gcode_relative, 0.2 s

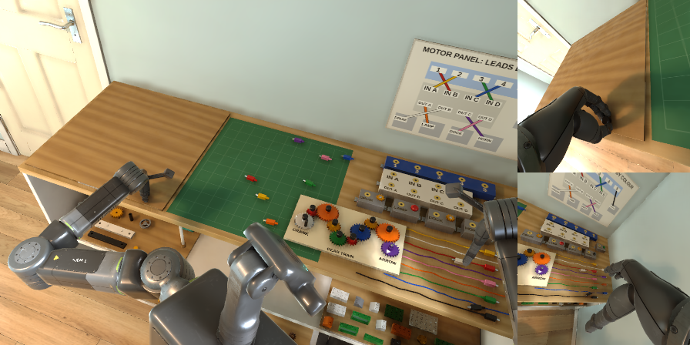R 563 -216 324, 0 0 -100, 100 0 0, 96, tips 15 -12 123, 21 106 124, 4 106 125, -13 107 122, -28 104 102. L 238 630 24, 0 0 -100, -50 -87 0, 11, tips 16 -33 124, 24 -58 125, 6 -59 125, -10 -40 60, -21 -40 54. Base. Camera -156 -222 1058, 51 47 -72, 71 -71 4

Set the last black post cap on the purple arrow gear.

T1 G91 G1 X0.3 Y0.9 Z0.0
T2 G91 G1 X3.6 Y-1.0 Z18.9 A-0.2 B0.1 C-1.0 S0.0
T2 M100 (ring) 0.0 -1.0 -1.5
T2 M100 (little) -0.1 -0.6 -1.2
